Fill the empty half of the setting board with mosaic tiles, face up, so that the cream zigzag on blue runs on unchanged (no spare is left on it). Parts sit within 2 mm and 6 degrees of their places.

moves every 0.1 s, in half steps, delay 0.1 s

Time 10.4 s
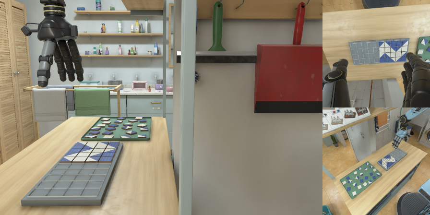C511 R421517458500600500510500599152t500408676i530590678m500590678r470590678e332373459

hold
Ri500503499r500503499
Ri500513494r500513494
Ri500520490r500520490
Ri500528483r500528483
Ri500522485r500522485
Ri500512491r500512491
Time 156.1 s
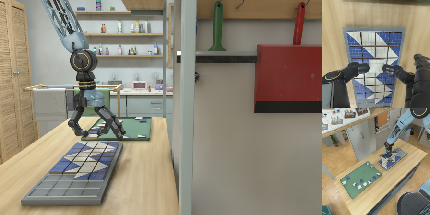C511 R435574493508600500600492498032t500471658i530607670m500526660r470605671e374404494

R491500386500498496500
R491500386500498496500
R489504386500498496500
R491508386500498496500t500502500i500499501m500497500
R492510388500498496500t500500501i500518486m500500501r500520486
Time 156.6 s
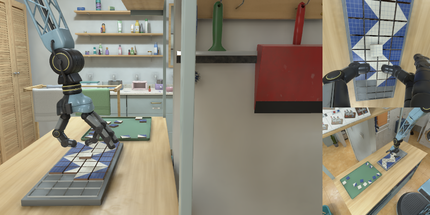C511 R433575463511599500599489500026t500473657i530607670m500522659r470605671e372403471

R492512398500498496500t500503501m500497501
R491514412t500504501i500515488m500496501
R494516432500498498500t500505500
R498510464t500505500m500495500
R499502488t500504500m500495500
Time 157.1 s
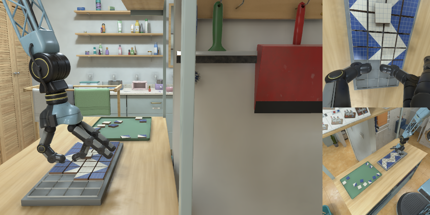C511 R431578440514599501599486502016t500478658i530624657m500517660r470625657e370406450

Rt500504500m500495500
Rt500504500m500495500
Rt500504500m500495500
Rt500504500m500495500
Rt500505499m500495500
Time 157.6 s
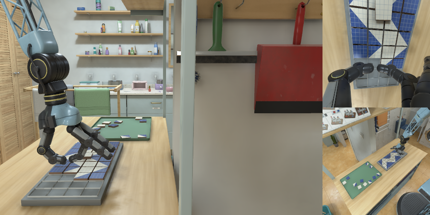C511 R431578440514599500599486502005t500482658i530624657m500511660r470625657e370406450

R500498504t500500499m500505500
R501484516500500502500t500495499m500510500
R502472532500498504500t500491500m500514500
R505470544t500489500m500513500
R505478550498498504500t500488501m500512500
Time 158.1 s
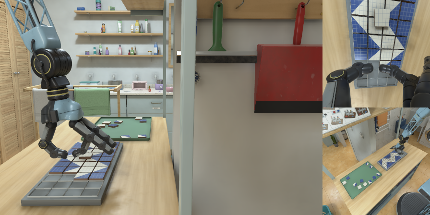C511 R431573446512599501599488503020t500477658i530624657m500521660r470625657e369403455

R505486552498498506500t500490501m500509500
R507488556500498506500
R505490554500498504500
R505492554500498504500t500499500
R505496554500498506500
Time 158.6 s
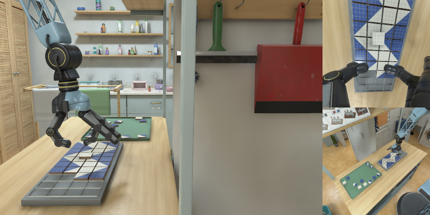C511 R433571460508600500600492504038t500468658i530624657m500530660r470625657e370401467

R505500554500496506500
R505504554
R505508552500498504500
R504510540
R503512524
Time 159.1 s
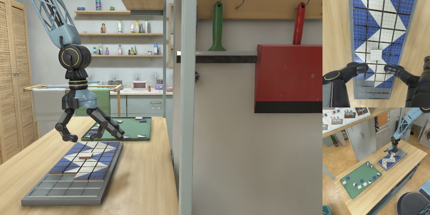C511 R434572473504600500600496506038t500468658i530624657m500530660r470625657e373403476

R501510510
R500508504
R500510502
R500512500
R500512498
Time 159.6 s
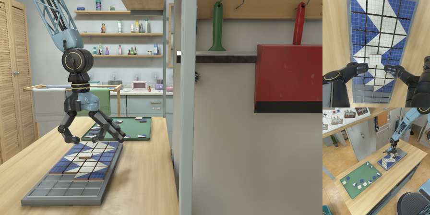C511 R434575474504600501600496506038t500468658i530624657m500530660r470625657e374405476

hold
R500504500
hold
hold
hold
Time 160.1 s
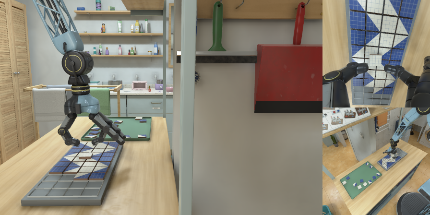C511 R434576474504600501600496506038t500468658i530624657m500530660r470625657e375406476

R498520500498498500500
R498540498
R500544498500498502500
R502532498
R498518498
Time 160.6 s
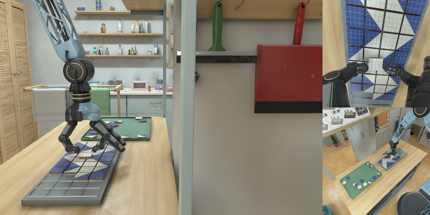C511 R434584474503600500600497508038t500468658i530624657m500530660r470625657e379411476

R498510502
hold
R500500500
hold
hold
Rt500503500m500498500
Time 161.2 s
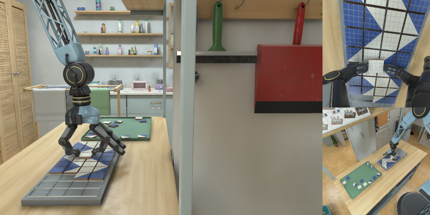C511 R434585474503600500600497508038t500468658i530624657m500530660r470625657e380412476

Rt500506500m500495500
hold
Rm500495500
Rt500499499m500498499
Rt500501498i500495504m500496498r500497503
Ri500493506r500494505
R500498500t500502499i500492506m500496499r500492506
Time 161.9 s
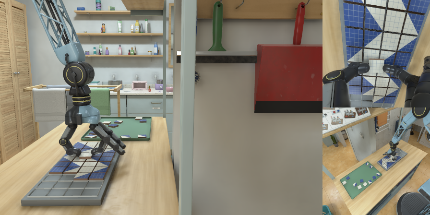C511 R434585474503600500600497508032t500471658i530624658m500526660r470624657e380412476

R500494500i500492506r500493506
R500490500i500492506r500492506
R500486500t500503499m500496498r500492506
R500478500i500493504r500496502
R498472496i500494504r500497502
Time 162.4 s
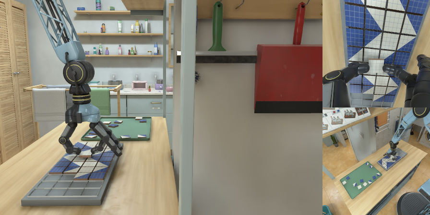C511 R434583474503600500600497508032t500471658i530612667m500526660r470612667e379411476

R497468484500500498500r500497501
R496468468500502496500r500495503
R497474446500504496500
R494484424500504496500
R493494406502504494500
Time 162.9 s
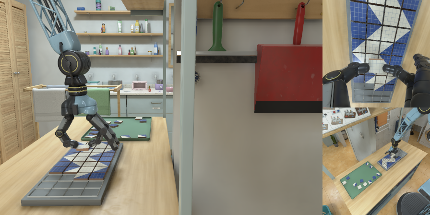C511 R433575466506600500600494506032t500471658i530606671m500526660r470606670e373404469

R490500398502504492500
R491508404500504492500
R491514418500504494500
R494518436500502494500
R495518450500502496500
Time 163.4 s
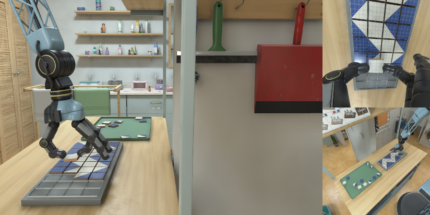C511 R431577442512599500599488503032t500471658i530606671m500526660r470606671e370406451

R496520468
R499520482
R500518492500500498500
R498514496
R498510500
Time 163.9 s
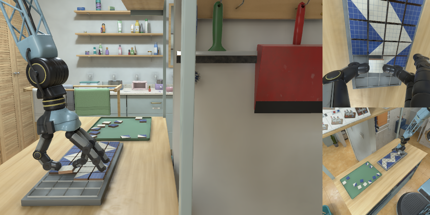C511 R431582436514599500599486502032t500471658i530606671m500526660r470606671e371409446

R500508502
hold
R500502500
hold
hold
